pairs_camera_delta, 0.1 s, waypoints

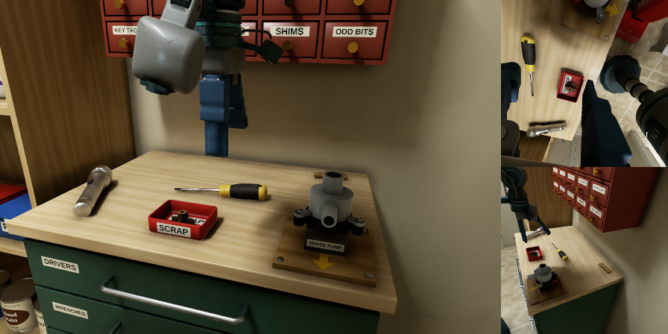R -47 -30 447, -3 94 34, -24 32 -91, 90. Camera 284, 3 -94 -34

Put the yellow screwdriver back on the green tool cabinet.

done
